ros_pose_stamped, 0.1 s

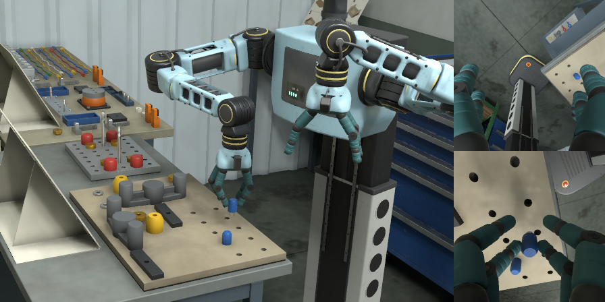R 350 -21 87, 1 0 -100, -86 52 -1, 30, tips 19 -23 131, 19 23 131, -19 18 134, -19 -17 134. L 433 318 334, 0 0 -100, 57 -82 0, 112, tips 19 66 131, 19 -66 131, -19 -66 131, -19 66 131. Base. Camera 1522 1199 831, -64 -68 -35, -74 67 5
right_pose: {position: {x: 0.3498, y: -0.0213, z: 0.0871}, orientation: {x: -0.492, y: 0.870, z: -0.001, w: 0.003}}
right_gripper: {position: 0.0303}
right_thumb: {thumb_x: 0.0186, thumb_y: -0.0232, thumb_z: 0.1313}
right_index: {index_x: 0.0186, index_y: 0.0233, index_z: 0.1310}
right_middle: {middle_x: -0.0186, middle_y: 0.0176, middle_z: 0.1339}
right_ring: {ring_x: -0.0186, ring_y: -0.0169, ring_z: 0.1337}
left_pose: {position: {x: 0.4333, y: 0.3184, z: 0.3337}, orientation: {x: 0.955, y: 0.297, z: -0.001, w: 0.001}}
left_gripper: {position: 0.1117}
left_thumb: {thumb_x: 0.0186, thumb_y: 0.0661, thumb_z: 0.1310}
left_index: {index_x: 0.0186, index_y: -0.0661, index_z: 0.1310}
left_middle: {middle_x: -0.0186, middle_y: -0.0661, middle_z: 0.1310}
left_ring: {ring_x: -0.0186, ring_y: 0.0661, ring_z: 0.1310}
base: {forward: 0.0000, left: 0.0000, turn_left: 0.000}

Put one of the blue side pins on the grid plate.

right_pose: {position: {x: 0.3661, y: -0.0871, z: 0.1074}, orientation: {x: -0.493, y: 0.870, z: -0.001, w: 0.002}}
right_thumb: {thumb_x: 0.0186, thumb_y: -0.0233, thumb_z: 0.1313}
right_middle: {middle_x: -0.0186, middle_y: 0.0113, middle_z: 0.1323}
right_ring: {ring_x: -0.0186, ring_y: -0.0106, ring_z: 0.1320}
left_pose: {position: {x: 0.4333, y: 0.3177, z: 0.3339}, orientation: {x: 0.955, y: 0.297, z: 0.000, w: 0.000}}
base: {forward: -0.0001, left: 0.0001, turn_left: 0.000}
